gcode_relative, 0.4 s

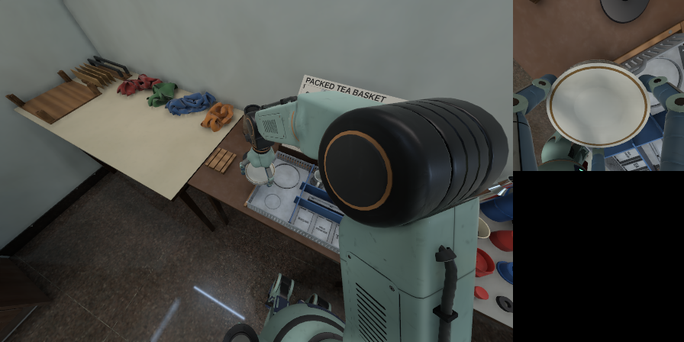R 359 401 122, 0 0 -100, 50 -87 0, 112, tips 0 -66 147, 55 31 147, -55 31 147. Base. Head 28 58. Camera 35 243 698, 47 25 -85, 48 -88 0

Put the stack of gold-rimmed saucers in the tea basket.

G91 G1 X-33.1 Y-69.6 Z-28.2 A0.1 B-0.1 C16.6 S97.2
